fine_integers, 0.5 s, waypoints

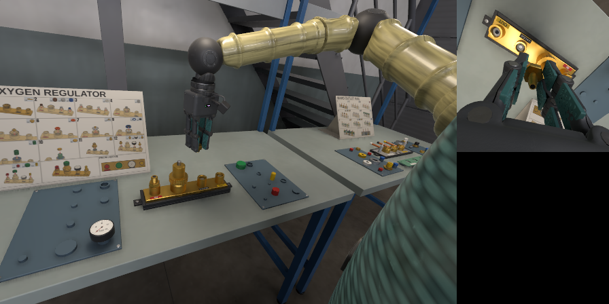R 653 -46 1075, 1 1 -100, -10 100 1, 25. Camera 181 255 1334, 66 -60 -45, -61 -78 14
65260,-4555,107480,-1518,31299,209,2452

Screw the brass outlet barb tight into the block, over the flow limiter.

64314,-13872,103356,-12773,28626,172,1298
